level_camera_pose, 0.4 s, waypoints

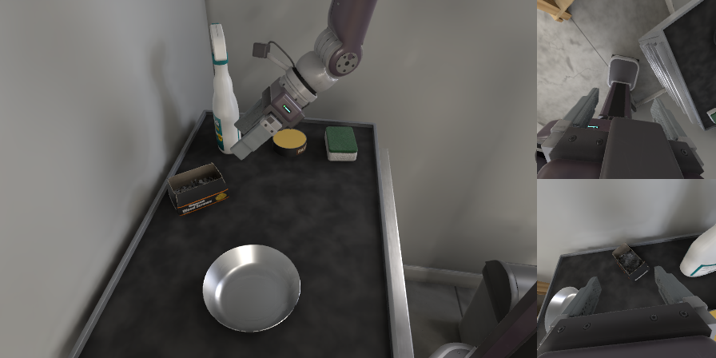R -55 396 546, -74 66 -13, -2 18 98, 94. L 346 241 125, 0 100 0, -58 0 81, 94. Camera 536, -1 68 74, 100 1 0
R486599387426566487498518598094 L586560281500600500442500581094

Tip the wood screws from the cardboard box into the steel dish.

R485600383424561480486515598094
